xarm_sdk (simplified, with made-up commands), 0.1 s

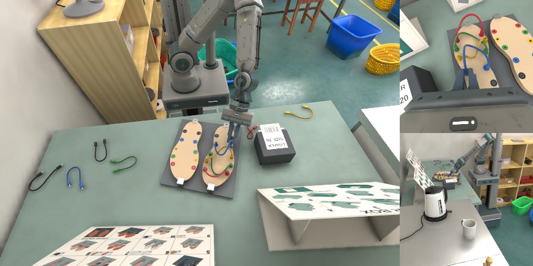R 482 171 868, 58 -29 -76, -46 -89 -1, 9. Camera 884 64 1516, -57 -2 -82, 8 99 -8
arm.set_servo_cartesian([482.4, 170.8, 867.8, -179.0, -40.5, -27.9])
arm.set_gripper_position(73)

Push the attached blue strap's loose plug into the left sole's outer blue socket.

arm.set_servo_cartesian([482.4, 170.9, 865.7, -179.0, -40.5, -27.8])
arm.set_gripper_position(2)
